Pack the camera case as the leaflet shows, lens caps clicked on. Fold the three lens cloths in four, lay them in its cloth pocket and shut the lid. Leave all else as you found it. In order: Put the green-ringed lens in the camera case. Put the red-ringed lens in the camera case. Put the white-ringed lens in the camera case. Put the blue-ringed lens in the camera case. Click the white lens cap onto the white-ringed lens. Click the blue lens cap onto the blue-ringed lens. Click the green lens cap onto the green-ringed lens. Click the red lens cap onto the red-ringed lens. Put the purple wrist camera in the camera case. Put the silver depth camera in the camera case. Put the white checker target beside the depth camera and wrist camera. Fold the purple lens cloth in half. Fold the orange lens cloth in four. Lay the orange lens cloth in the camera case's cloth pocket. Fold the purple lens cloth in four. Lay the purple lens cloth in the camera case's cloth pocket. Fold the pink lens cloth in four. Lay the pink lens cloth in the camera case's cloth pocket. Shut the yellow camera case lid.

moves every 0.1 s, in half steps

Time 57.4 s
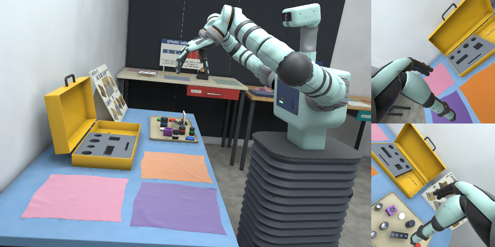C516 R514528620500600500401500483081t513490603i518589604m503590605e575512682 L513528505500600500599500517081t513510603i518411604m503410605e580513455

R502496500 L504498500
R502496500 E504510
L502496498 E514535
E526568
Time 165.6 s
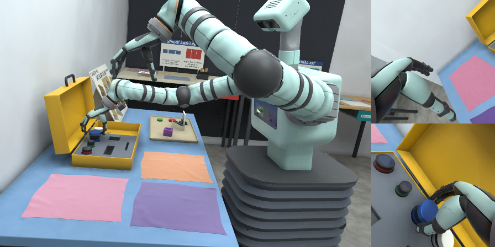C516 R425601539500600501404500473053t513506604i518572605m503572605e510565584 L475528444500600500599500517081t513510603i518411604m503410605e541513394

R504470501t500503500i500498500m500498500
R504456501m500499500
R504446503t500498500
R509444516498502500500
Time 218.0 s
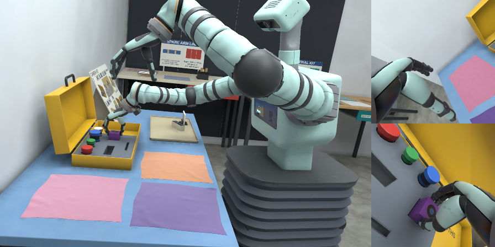C516 R442604551501599513400502496036t513514605i519562605m504563605e519567599 L475528444500600500599500517081t513510603i518411604m503410605e541513394

R503500496508500499500
R505500497508500501500
R503502496506500501500
R502502498504500501500
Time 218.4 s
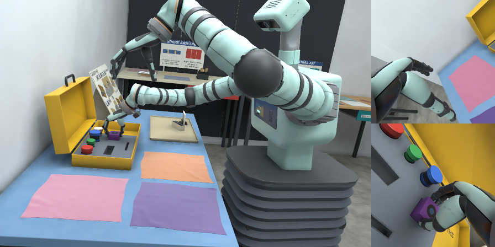C516 R442605550501598517400502496036t513514604i519562605m504563605e518567597 L475528444500600500599500517081t513510603i518411604m503410605e541513394

R504502499
R504502499502500500500
R502504500
R502504500
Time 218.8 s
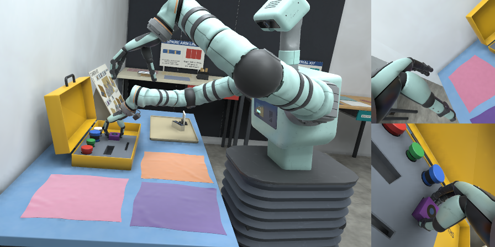C516 R442606550501598519400502496036t513514604i519562605m504563605e518568596 L475528444500600500599500517081t513510603i518411604m503410605e541513394

R504502499
R504502499
R502504500
R502506500
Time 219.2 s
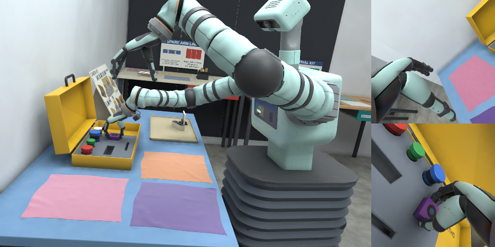C516 R442607550500598519400501496036t513514605i519562605m504563605e518568596 L475528444500600500599500517081t513510603i518411604m503410605e541513394

R502508500
R502510500
R502498500
hold
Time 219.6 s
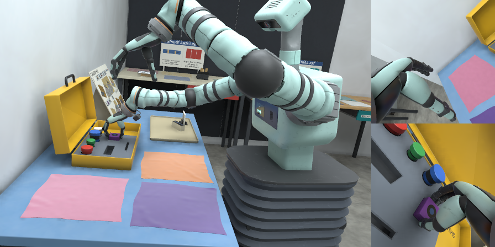C516 R442607550500598519400501496036t513514605i519562605m503563605e518568596 L475528444500600500599500517081t513510603i518411604m503410605e541513394

hold
Rt505530491i498481495
hold
hold
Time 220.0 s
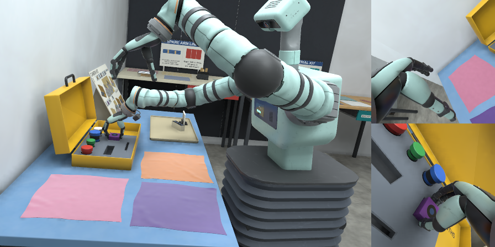C516 R442607550501598519400501496036t513514605i518562605m503563605e518568596 L475528444500600500599500517081t513510603i518411604m503410605e541513394

Rt502519496i500488497m500493498
Rt500503500i501498500m500499500
Rt500499500i501501500m500501500
R504498501t500499500i500501500m500502500
Rt500499500i500502500m500502500
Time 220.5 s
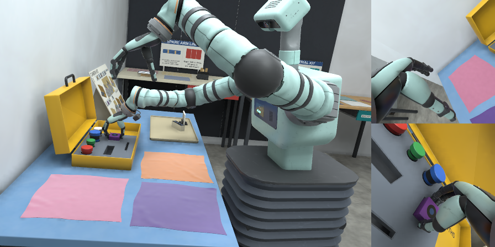C516 R442607550501598519400502496040t513512605i518564605m503565605e518568596 L475528444500600500599500517081t513510603i518411604m503410605e541513394

Rt500498500i500503500m500502500
Rt500493499i500508500m500507500
Rt500494499i500510500m500506500
Rt500497500i500510500m500504500
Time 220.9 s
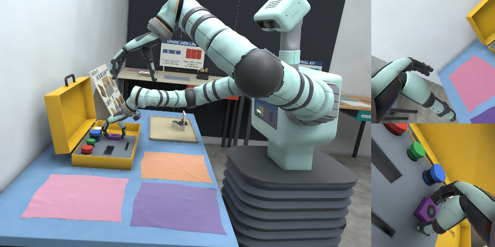C516 R442607550501598519400502496053t513506604i518572605m503571605e518568596 L475528444500600500599500517081t513510603i518411604m503410605e541513394

hold
Ri500504500
Rt500501500
Ri499501500
Ri499500500
Ri500499500
Ri500498500
Ri500497500
R502498500i500497500
Ri500497500
Ri501497500
Ri501497501
Ri501497501
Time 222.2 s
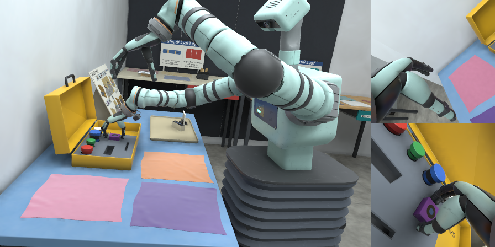C516 R442607550501598519400501496053t512507604i518573605m503572605e518568596 L475528444500600500599500517081t513510603i518411604m503410605e541513394

Rt500502500i500496500m500498500
R504490501498500500500t500504500i500496500m500496500
R504476501494500499500t500504500i500496500
R504458501490500500500m500499500
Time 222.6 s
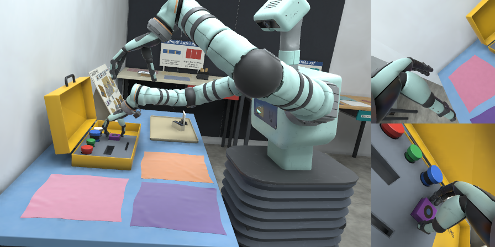C516 R442605550501599517400502496047t513510604i518570605m503568605e518567597 L474528444500600500599500517081t513510603i518411604m503410605e541513394

R506444503486500501500t501511499i500493499m500497499
R514442513486498501500t500501500i500499500m501500500
R524446527488496500500i500499500m500499500
R536464545490492500500i500502500
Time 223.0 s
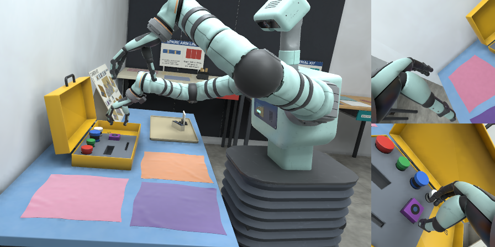C516 R446592554500600506400500494041t513513604i518567605m504567605e520563604 L475528444500600500599500517081t513510603i518411604m503410605e541513394

R548482562494488499500
R552492570498488498500
R553496575500488498500
R553496575500486498500
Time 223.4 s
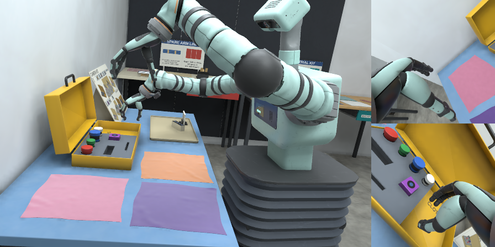C516 R456591568499600504401500486043t513512604i518567605m503567605e534558619 L475528444500600500599500517081t513510603i518411604m503410605e541513394

R554496573498486498500
R554496573498488500500
R553496575498488500500
R553496575500488498500e575456536
